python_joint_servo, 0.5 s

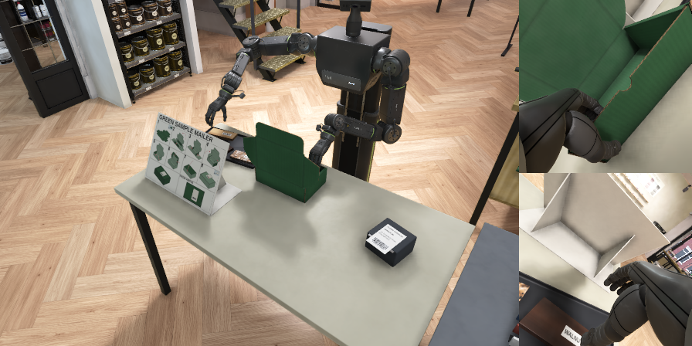R joints 29 80 -42 109 44 -44 49, 519 -414 147, 16 -2 -99, 98 -11 16, 70, tips 12 -2 104, 17 81 105, 3 81 105, -11 81 103, -23 80 90. L joints -1 8 -31 123 -17 -78 22, 435 77 56, 16 9 -98, -98 13 -15, 25, tips 12 -20 104, 17 -59 106, 3 -58 105, -11 -59 102, -23 -61 92. Torso joints 754. Base. Camera 1535 723 1023, -59 -52 -62, -63 77 -5
right.servo_j([0.498, 1.401, -0.736, 1.903, 0.765, -0.775, 0.857])
right.gripper.move(0.070)
right.move_thumb(0.012, -0.002, 0.104)
right.move_index(0.017, 0.081, 0.105)
right.move_middle(0.003, 0.081, 0.105)
right.move_ring(-0.011, 0.081, 0.103)
right.move_little(-0.023, 0.080, 0.090)
left.servo_j([-0.024, 0.148, -0.545, 2.153, -0.303, -1.367, 0.392])
left.gripper.move(0.025)
left.move_thumb(0.012, -0.020, 0.104)
left.move_index(0.017, -0.059, 0.106)
left.move_middle(0.003, -0.058, 0.105)
left.move_ring(-0.011, -0.059, 0.102)
left.move_little(-0.023, -0.061, 0.092)
torso.move(0.754)
base.move(0.000, 0.000, 0.000)

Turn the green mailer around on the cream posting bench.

right.move_ring(-0.011, 0.081, 0.102)
right.move_little(-0.023, 0.082, 0.089)
left.servo_j([-0.035, 0.137, -0.557, 2.161, -0.331, -1.379, 0.403])
left.gripper.move(0.024)
left.move_index(0.017, -0.057, 0.105)
left.move_middle(0.003, -0.057, 0.105)
left.move_little(-0.023, -0.061, 0.091)
